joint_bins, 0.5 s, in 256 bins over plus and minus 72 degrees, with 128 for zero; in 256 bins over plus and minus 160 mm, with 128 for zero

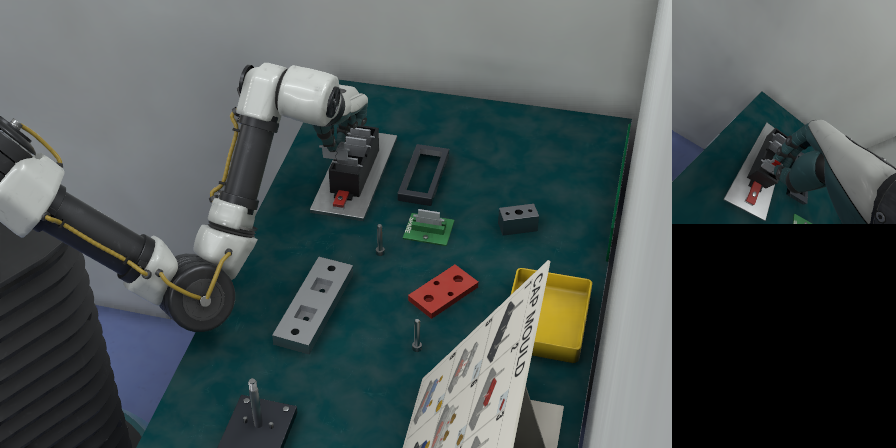R joints 35 32 115 51 -94 -6, 548 -286 122, 12 6 -99, 86 48 14, 0, tips 15 39 124, 24 53 125, 6 53 125, -9 41 58, -21 41 53. Torso joints 243. Base. Camera -381 -1310 1200, 50 55 -67, 71 -70 -4

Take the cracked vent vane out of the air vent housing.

109 157 144 145 147 143 0 128 128 128 128 128 128 128 128 128 128 130 126 128 129 127 128 128 128 128
